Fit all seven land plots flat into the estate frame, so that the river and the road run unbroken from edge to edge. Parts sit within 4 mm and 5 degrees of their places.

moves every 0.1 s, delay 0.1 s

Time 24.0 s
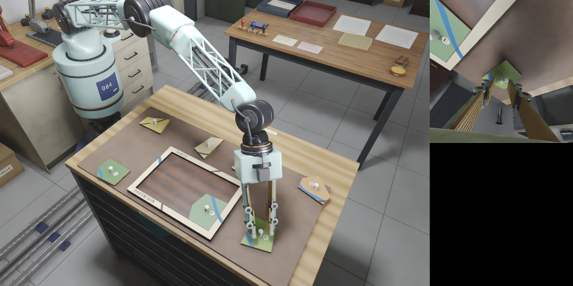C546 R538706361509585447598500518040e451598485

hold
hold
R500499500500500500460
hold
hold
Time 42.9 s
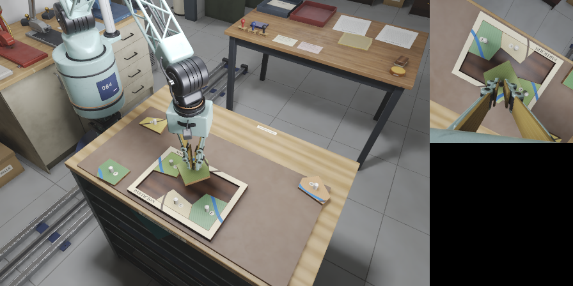C546 R483693414501600500404501527014e420547494

R462500490501539501500
R461500490501539501500
R461501490500537501500
R464507491500527501500
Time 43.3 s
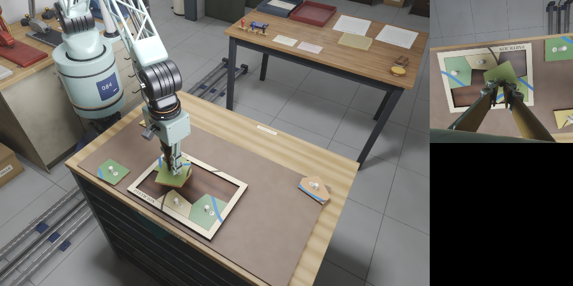C546 R466693410501600500437501577014e411543492

R470514493500516501500
R482519495500507501500
R493519498
R500512500
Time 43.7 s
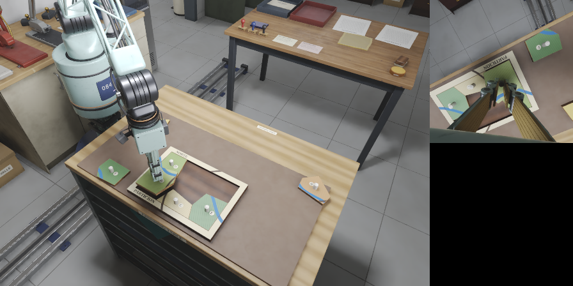C546 R453698406501600500461500592014e405543488

hold
hold
hold
hold
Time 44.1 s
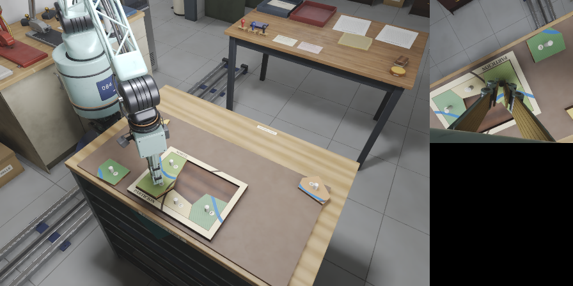C546 R454701406500600500461500592014e406545487

R500501500
R500502500
R500504500
R500505500
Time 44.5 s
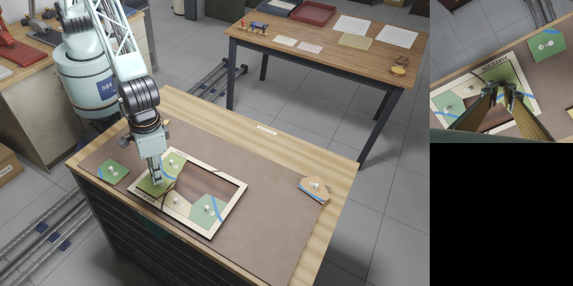C546 R453702406500600500461500592014e406545487

R499505500
R498504500
R497505500
R498505500
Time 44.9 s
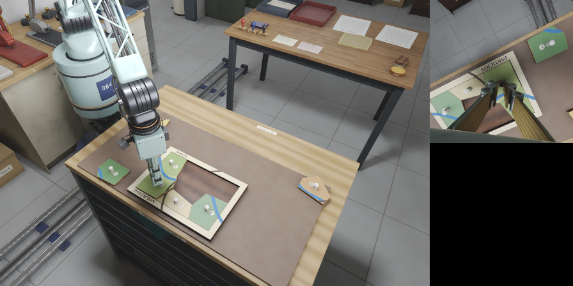C546 R453704406500600500461500592014e406545486

R498502499
R499501499
hold
hold
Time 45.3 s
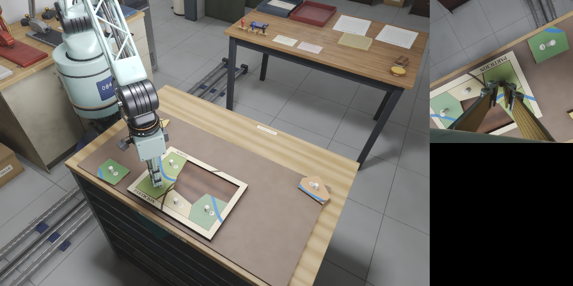C546 R453705407500600500461500592014e406546486

R500500500
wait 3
R500500500
hold
hold
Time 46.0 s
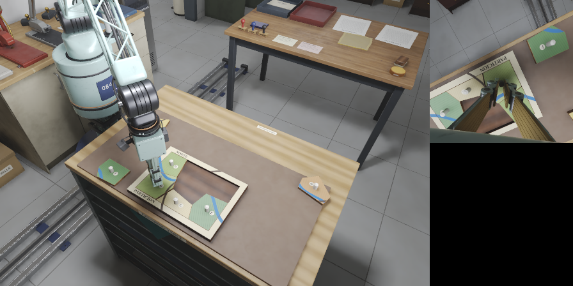C546 R453705407500600500461500592014e406546486

hold
R500500500500500500526
hold
hold
hold
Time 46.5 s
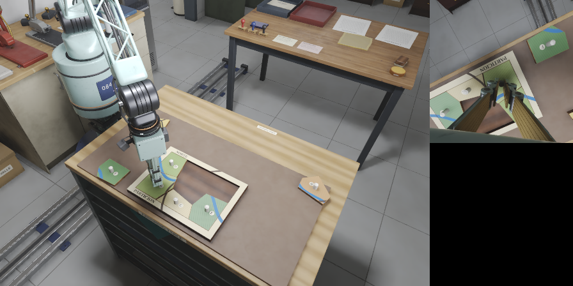C546 R453705407500600500461500592017e406546486

hold
hold
hold
hold
R499484503500501500500
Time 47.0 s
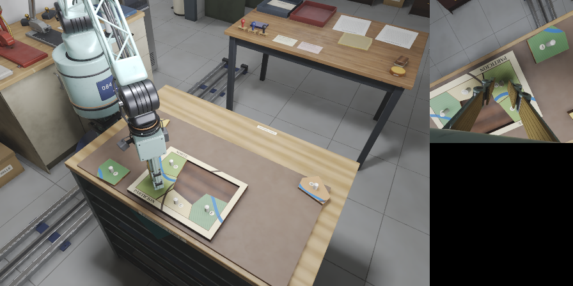C546 R453705407500600500461500592040e406546486

R497470509500502500500
R495471527500504500500
R493486544500507501500
R492496553501509501500
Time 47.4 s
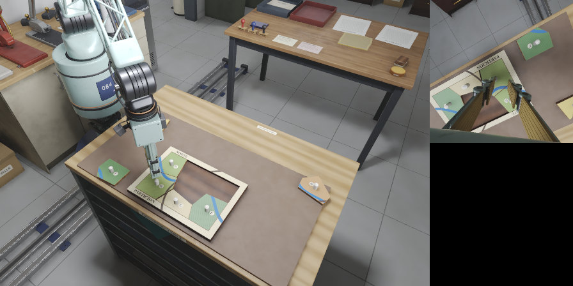C546 R451695414500600499466501594040e404538492

R492498555501509500500
R492501554502509500500
R492500555502509501500
R492501555502509501500
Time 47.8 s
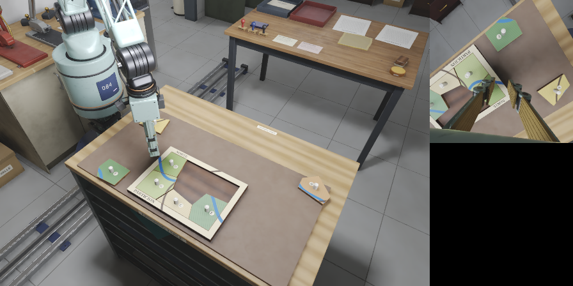C546 R447695438501600498479502598040e402526505

R491501555502510501500
R491501555502509501500
R492501554503509501500
R492501554503509500500
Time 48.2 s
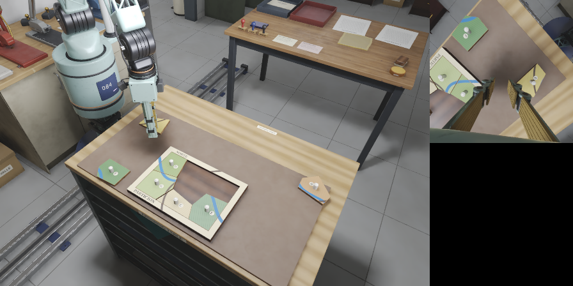C546 R444695462500600498493502600040e401517518

R492501553502508500500
R493501547502506501500
R495501537
R497501520503501501500
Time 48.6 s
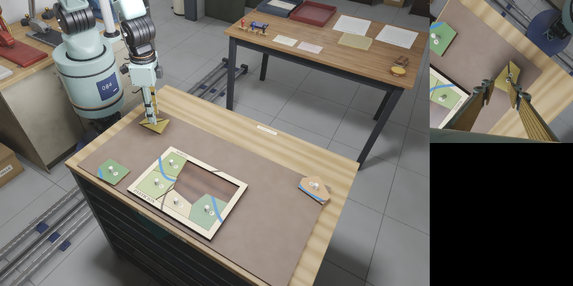C546 R440696484500600498504502600040e400510530

R499501507
R500501500
hold
R500502500
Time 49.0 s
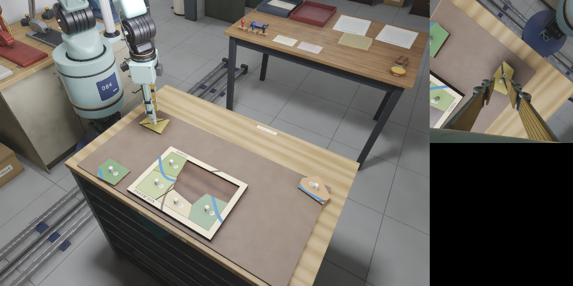C546 R440696487500600500504501600040e400509532

R501514500
R500525499
R500526499
R500520500500500499500
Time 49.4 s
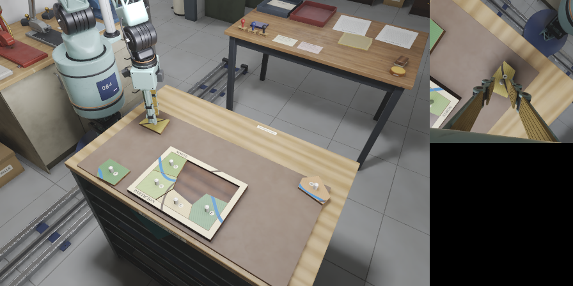C546 R440703487499600501504500600040e403513528

R501510500
R500504500
hold
hold
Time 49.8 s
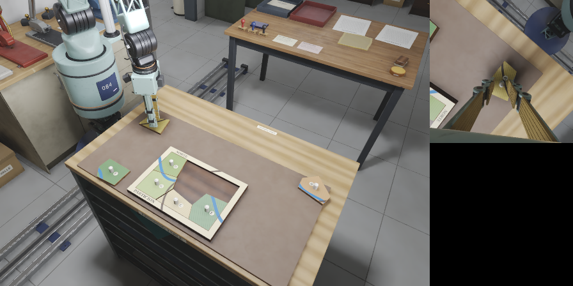C546 R440707487500600500504500600040e406516524

R500500500500500500460
hold
hold
hold
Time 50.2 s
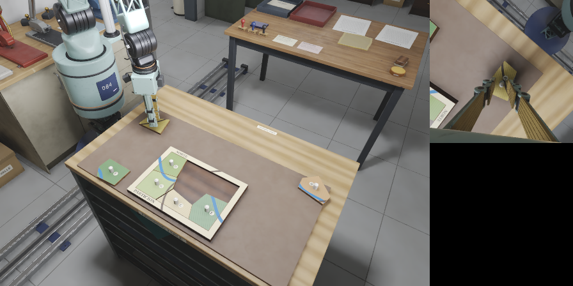C546 R440707487500600500504500600030e406516524

hold
hold
hold
hold
R501483499500499500500
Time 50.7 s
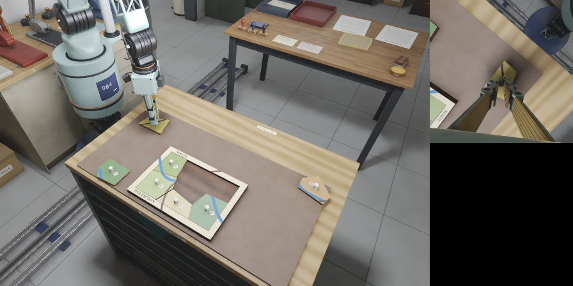C546 R440707487500600500504500600014e406516524

R503468496500496500500
R509465487500484500500
R516475475500471501500
R519485471501463501500
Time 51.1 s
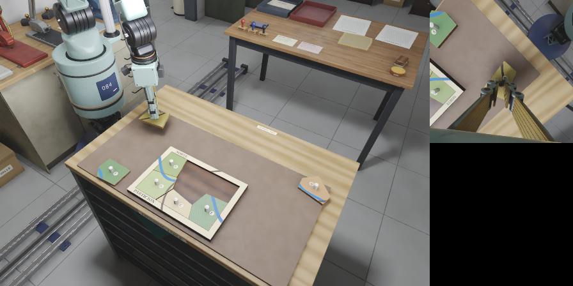C546 R443695483500600500487500599014e401511530

R519494471500461500500
R519500471499460499500
R518501471499460499500
R518500471499461499500
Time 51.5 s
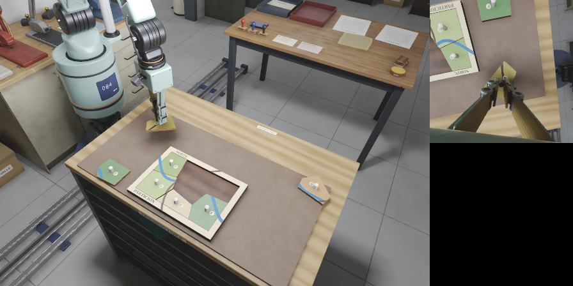C546 R451692470499600501433498574014e403514525

R519501472499461499500
R519500472499460499500
R518501472499460499500
R518501472499460499500
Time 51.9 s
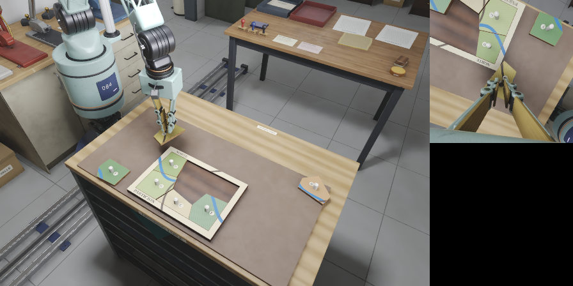C546 R459692458499600501403499522014e408520518

R519501472498461499500
R519500473498461499500
R518500473499460499500
R518500472499460499500
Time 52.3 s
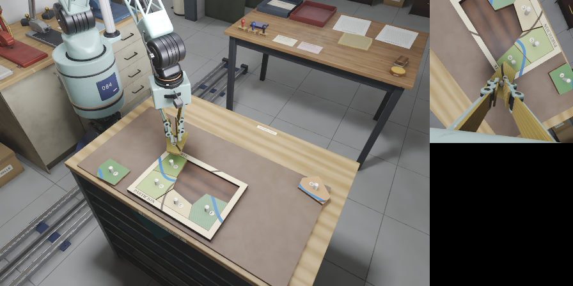C546 R467693446499600501407499463014e412527512

R518500472499460499500
R518500472499460499500
R518501472499461499500
R519501471499461499500
